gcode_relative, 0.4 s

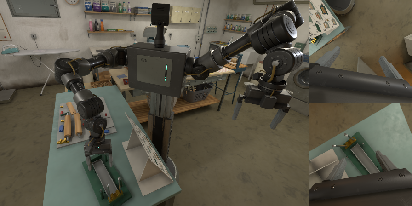R 600 -76 1037, 26 17 -95, 53 -85 -1, 83. L 427 485 1357, 0 0 -100, 0 100 0, 110. Base. Camera 946 292 1668, -81 -28 -52, -35 94 5

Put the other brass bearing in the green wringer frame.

T1 G91 G1 X-26.1 Y-85.6 Z-9.5 A-0.3 B0.0 C-31.0 S82.7
